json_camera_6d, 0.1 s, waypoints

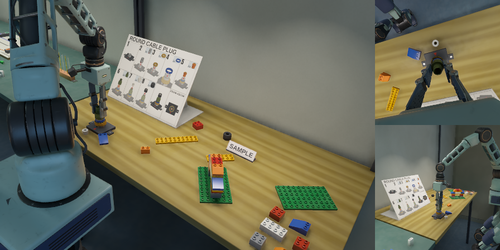R -333 -57 1175, -7 85 52, -78 -37 51, 34. Base. Camera 661, 6 -85 -52
{"arm": {"position": [-0.333, -0.057, 1.175], "rotation": [-0.627, 0.366, -0.688, -0.776, -0.370, 0.511], "gripper": 0.034}, "base": [0.000, 0.000, 0.000]}

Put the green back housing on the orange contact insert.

{"arm": {"position": [-0.333, -0.055, 1.175], "rotation": [-0.907, 0.168, -0.385, -0.416, -0.488, 0.767], "gripper": 0.029}, "base": [0.000, 0.000, 0.000]}
